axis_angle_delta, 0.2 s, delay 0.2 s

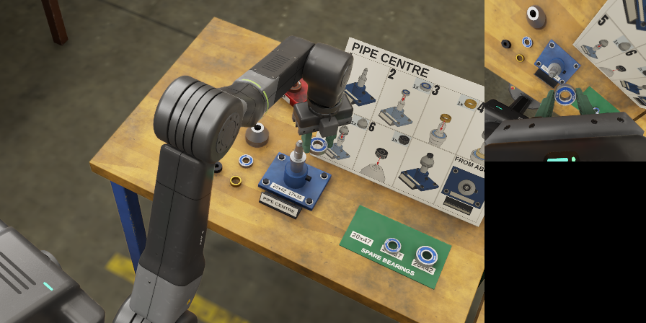R 563 -105 184, 0 -1 -100, 67 -74 1, 41. Base. Camera -270 -323 1266, 54 25 -81, 44 -90 1

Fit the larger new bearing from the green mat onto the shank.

position: 1.0 4.3 -0.7; rotation: 0.99 -0.16 0.04 0.3; gripper: 3.1
base: 0.0 0.0 0.0
